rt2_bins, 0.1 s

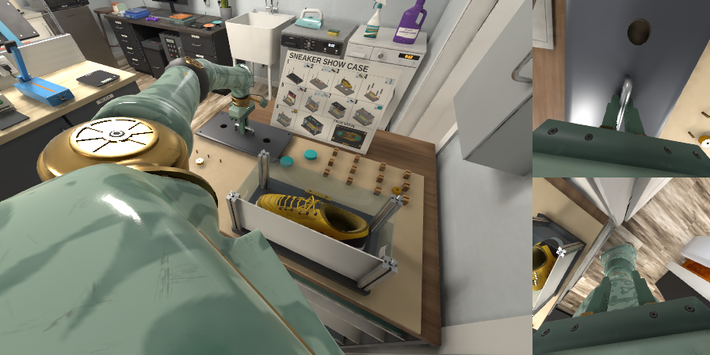R 263 -121 1187, 0 0 -100, -17 -99 0, 38. L 394 698 902, 0 0 -100, -87 -50 0, 12. Base. Head 57 49. Camera 95 66 1411, 35 55 -76, 84 -54 0

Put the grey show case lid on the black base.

0 128 128 128 128 128 128 167 128 128 128 128 128 128 255 128 128 128 128 128
